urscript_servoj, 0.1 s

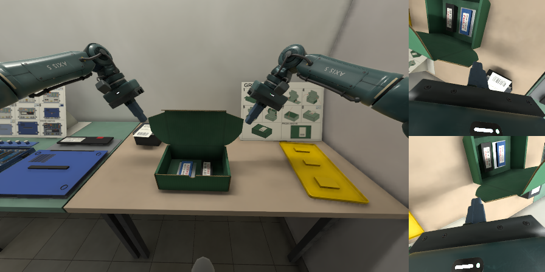R joints 107 36 -91 69 -60 88 -142, 557 -164 194, 1 43 -90, 4 90 43, 0. L joints 113 36 -105 58 -50 91 -160, 571 220 196, -2 -42 -91, 4 90 -42, 0. Torso joints 257. Base. Camera 119 -1 406, 84 -1 -54, -1 -100 0
servoj([1.8723, 0.6326, -1.5932, 1.1956, -1.0397, 1.5399, -2.4801]) # right
rq_move(255) # right
servoj([1.9800, 0.6283, -1.8366, 1.0164, -0.8679, 1.5807, -2.7873]) # left
rq_move(255) # left
set_torso([0.257])
set_base([0.000, 0.000, 0.0000])

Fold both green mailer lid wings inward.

servoj([1.8713, 0.6212, -1.5929, 1.2041, -1.0431, 1.5274, -2.4567]) # right
servoj([1.9777, 0.6207, -1.8329, 1.0257, -0.8685, 1.5722, -2.7768]) # left
rq_move(254) # left
set_base([0.000, 0.000, -0.0001])
